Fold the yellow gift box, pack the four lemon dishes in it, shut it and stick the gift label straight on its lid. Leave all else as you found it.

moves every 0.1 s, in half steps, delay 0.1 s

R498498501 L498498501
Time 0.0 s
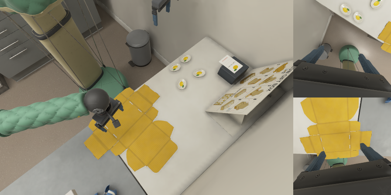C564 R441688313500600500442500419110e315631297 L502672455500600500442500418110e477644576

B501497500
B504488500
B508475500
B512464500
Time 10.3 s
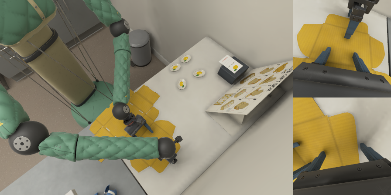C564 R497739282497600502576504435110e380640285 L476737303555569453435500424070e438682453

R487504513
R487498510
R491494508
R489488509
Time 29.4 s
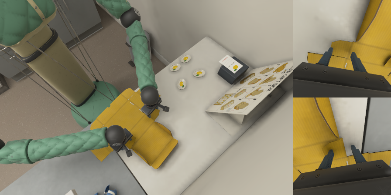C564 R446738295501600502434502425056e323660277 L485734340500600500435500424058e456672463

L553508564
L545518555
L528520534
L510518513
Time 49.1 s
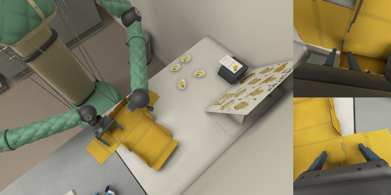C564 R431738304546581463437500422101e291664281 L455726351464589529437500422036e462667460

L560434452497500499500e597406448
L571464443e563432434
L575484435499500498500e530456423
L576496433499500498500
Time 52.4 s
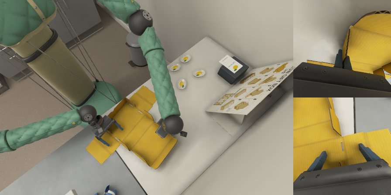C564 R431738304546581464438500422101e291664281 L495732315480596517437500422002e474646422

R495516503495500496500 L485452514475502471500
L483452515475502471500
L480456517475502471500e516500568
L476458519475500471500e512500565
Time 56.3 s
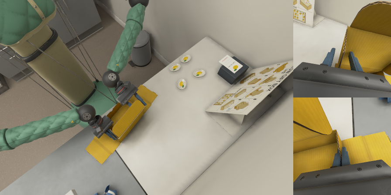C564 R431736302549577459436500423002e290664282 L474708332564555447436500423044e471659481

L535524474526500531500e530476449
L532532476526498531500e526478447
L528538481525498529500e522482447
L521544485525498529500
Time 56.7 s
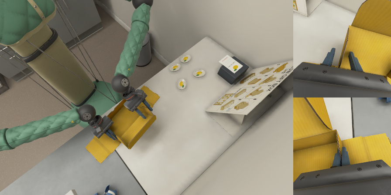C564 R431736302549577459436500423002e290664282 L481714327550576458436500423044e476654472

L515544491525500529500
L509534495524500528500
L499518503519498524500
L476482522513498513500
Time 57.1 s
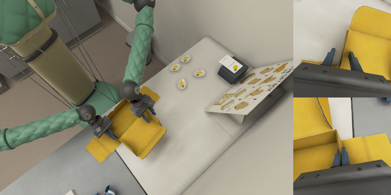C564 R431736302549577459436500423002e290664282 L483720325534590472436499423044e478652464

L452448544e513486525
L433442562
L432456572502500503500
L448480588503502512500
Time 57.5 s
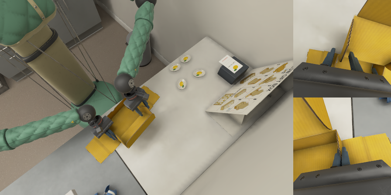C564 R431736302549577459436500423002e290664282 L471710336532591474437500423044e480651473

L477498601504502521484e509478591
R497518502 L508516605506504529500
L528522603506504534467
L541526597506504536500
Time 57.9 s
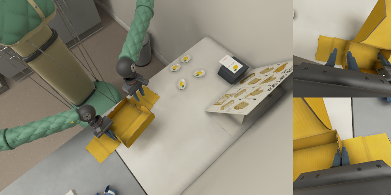C564 R431736302549577459436500423002e290664282 L470711354516596476435492424020e481647488

L549526592505504535489
L554528589506504534500e511456564
L550538582507502531500
L538560559504502521500
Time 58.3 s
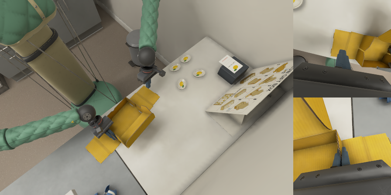C564 R431736302549577459436500423002e289664282 L480717373492598480437479425000e483638506

L521582534
L507580515501500502500
L500564504
L500534500
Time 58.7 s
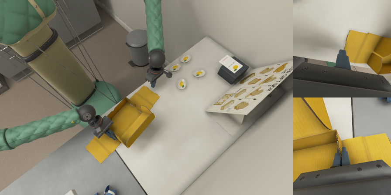C564 R431736302549577459436500423002e289664282 L485735380484597481438475425000e480640509

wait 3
L497498499
hold
L496498498
hold
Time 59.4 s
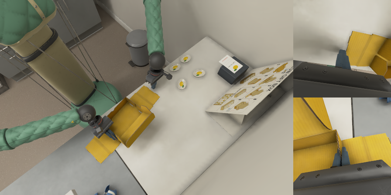C564 R431736303549577459436500423002e290664282 L485736380485597481438476425000e479641508

hold
hold
R496518500502498496500 L501500497500502500500
R496518500507498493500 L501504495500504500500
R496518500509498492500 L499508494
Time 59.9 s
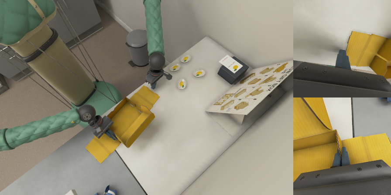C564 R431736302550577460436501423002e288664282 L485737379485597481438476426000e479641507

R496518500507498493500 L496508493
R497518502504498495500 L491504489
L486498485
R497518502500498500500 L484488486e506500482
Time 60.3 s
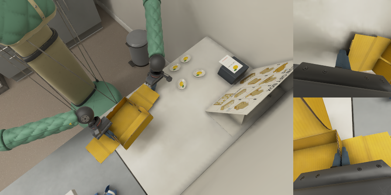C564 R431736302553577463436507423002e287663282 L484738377484597481437476426000e479643505

R497518502498498501500 L484478486
R498518501497498502500 L481474481494500506500
R498518501497498502500 L478476476487500510516
R498518501497498502500 L478480476483500515500
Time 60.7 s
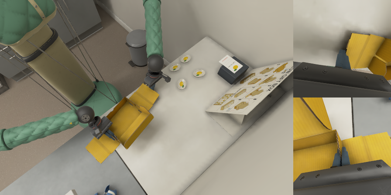C564 R431736302551577462436504423002e288664282 L482735375484597480438474426000e480642505

R498518501498498501500 L480484479482500516540
R497518502498498501500 L484490482482500516500
L487492487481500514531
L485488488478500518500
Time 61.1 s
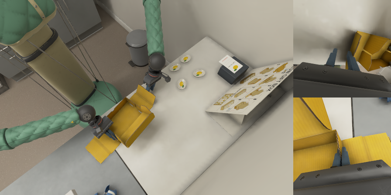C564 R431736302549577459436500423002e289664282 L479732371473591469441459430040e478643507

L483476484476500519500
L478462471477496512500
L471454459479494504500
L467458450484490496500
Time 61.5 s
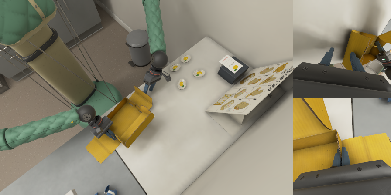C564 R431736303549577460436501423002e289664282 L475726367464581453448441438052e475645511

L465466446488488491500
L465478446488488488500e492520479
L469486449490488487500
L479492466492490491500
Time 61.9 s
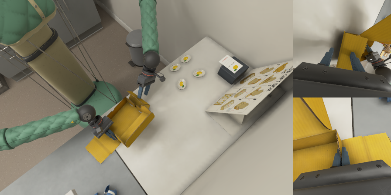C564 R431736303549577459436500423002e289664282 L468720356473578443449438440052e473648509

hold
hold
hold
hold
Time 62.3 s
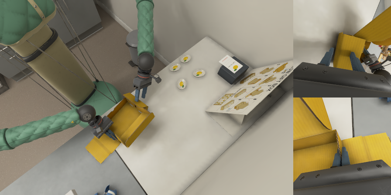C564 R431736303549577459436500423002e289664282 L467720353477577440449438440052e472649508

hold
hold
hold
R498510501e508500498 L489504478496492493500
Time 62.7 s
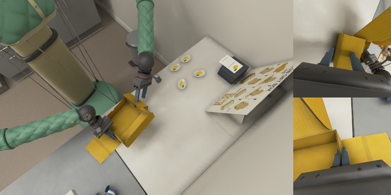C564 R431736303549577459436500423002e289664282 L467720353477577440449438440052e472649509

R498502501 L479510459492486486500
R500496500 L473512451490484480500
R500490500499498498500 L477510455494484478500
R499488503 L481508465499484472500
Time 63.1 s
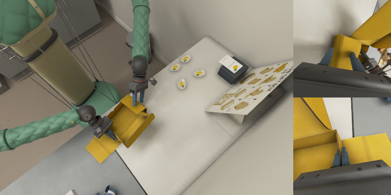C564 R431736302549577459436499423002e290664281 L463722345492575434448441439052e464658505

R498490504499500498500 L486506473506486468500
L492506479513488464500
L496510486518492464500
L498512489519494465500e481528453
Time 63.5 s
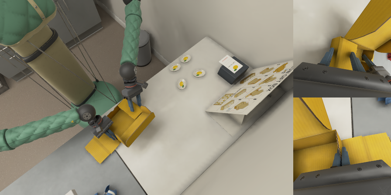C564 R431735302548577458436499423002e290664282 L461723340512578439442456432052e457666500

L500514493519494465500e484524451
L500516493519496465500
L501518495519496465492
L502520496520498464500
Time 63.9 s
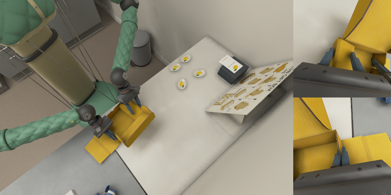C564 R431735302548577459436499423002e290664282 L462726339534580450436480425053e453671493

L504522500518498468466
L507520507512500481500
L505518509504502495490
L508518514500500500490e508494502
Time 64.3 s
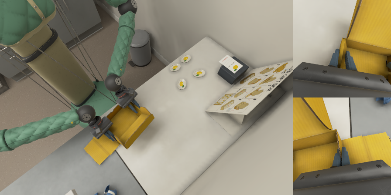C564 R431736301548577458435499424002e290664281 L464729340549577459435501424018e450674487

R505494511 L508512514e508494505
L506512510500500500495
hold
hold
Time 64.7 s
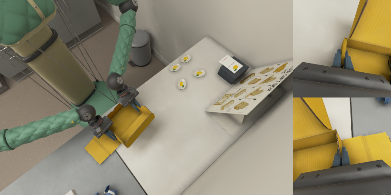C564 R431735302548577458435499424002e290664282 L465730341549576458435500424009e451673489

hold
R501492506501496497540 L500518504
R500482507502496499540 L500526504
R491448515508496502540 L500534504
R476420515516498507525e488464461 L500536504
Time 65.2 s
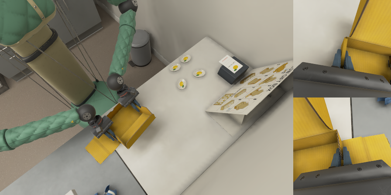C564 R431734302548577459436499423019e290664281 L465731341549576458435500424010e451673489

R460422496524496513500 L500534504
R448442473529496517492 L499534503
R436470450533496520500 L499538503
R431488432534496521477 L499542503
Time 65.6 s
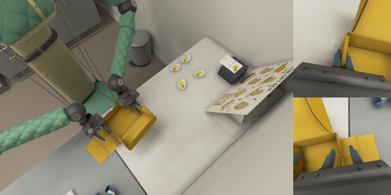C564 R422719301541588475438507422040e282650269 L465734342549577459435500424010e450674488

R429498426534496521500 L501540502
R429500426534496521488e459418448 L502538503
R431504430534496521500
R435510432534496521491
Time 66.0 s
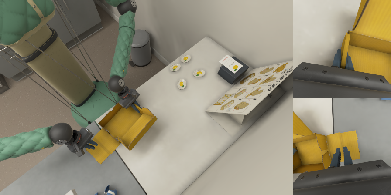C564 R407719285528596499438517423008e273633259 L465735342547579460435501424010e450674488

R452544452529496517500
R473572472522496513500
R488576491512498509500
R496556498
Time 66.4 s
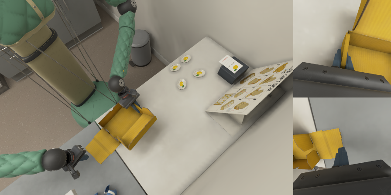C564 R399728276518597517438524425000e272631258 L465736342547579461435501424009e450674488

R499528503
R499508503
hold
hold
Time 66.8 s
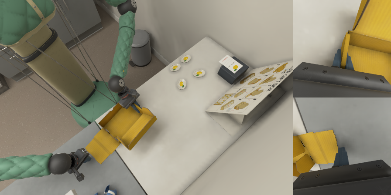C564 R398736276516597519438524426000e273635259 L465736342547579461435501424010e450674488

hold
hold
R501496502
hold
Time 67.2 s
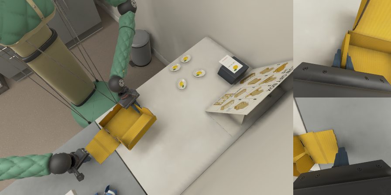C564 R398736276516597518438524426000e274635259 L465736342547579461435501424010e450674487

hold
R501498502
hold
hold
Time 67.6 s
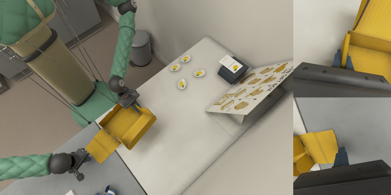C564 R398736276516597518438524426000e274635259 L465736342547580461435501424009e450674487

R499502503 L503516498490500495500
R498508504500502500500 L505504497487502498500
R499510505 L505500497484502500500e498498513
R502506508 L506500499483500499500
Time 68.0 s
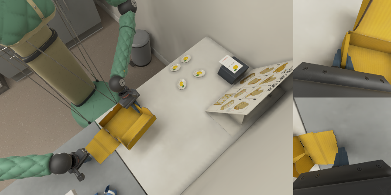C564 R398737276516597518437524426000e274635260 L465736342545580460435498424010e450674488

R507502515
R509496518
R511488519
R513480518 L500506500498500492500
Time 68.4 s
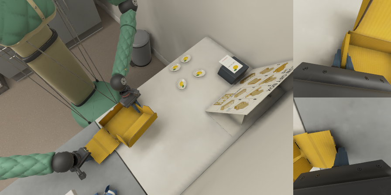C564 R400738278516597518437524426000e275637260 L466735341544578456435493424009e451673490

R517476520506500494500 L500506500499500491500
R520476525513500490516 L499506498499500491500
R520480525517500485500 L498506497499502494500
R516486523518500484540 L498506497499502494500
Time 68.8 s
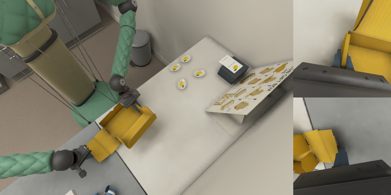C564 R403733281520595523438530427000e274636260 L466735342547579459436499423010e450674488

R514492519520502483500 L496504498496502493500
R512494516520502483522 L497504499496500493500
R511486514522500482500
R515476521522500479500
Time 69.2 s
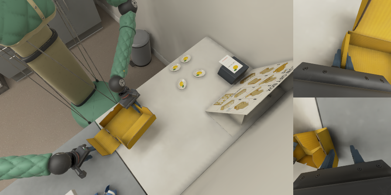C564 R405732284529589534442545432051e271636261 L466735342547579461435501424009e450674488

R524464528515504479500e493502504
R535456535506508480500
R543456539498510482500
R546468540494512487500
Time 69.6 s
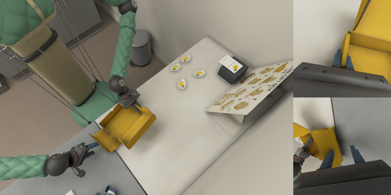C564 R411724290544579542449561440051e269637262 L466735342547579461435501424009e450674488

R547478542490512487500
R549486542487514487500 L497506499494502494500
R547496539486516485500
R546502537485518483500
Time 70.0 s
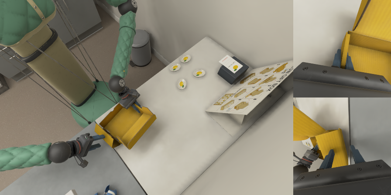C564 R421720298555577533449562440051e271643267 L466735342547579461435501424009e450674488

R541506533482518485500
R537510529478516490500 L496504498
R531510521472516496500
R525510515468514501500 L497504499
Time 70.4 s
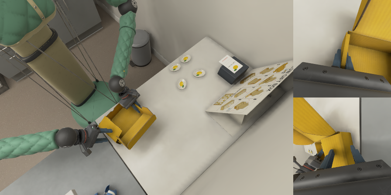C564 R428721304564575518448560438052e272652275 L466735341547579461435501424009e450674487

R520510509465512507500
R513512506462510511500
R510514501462508514500
R507514500462506514500e542534531
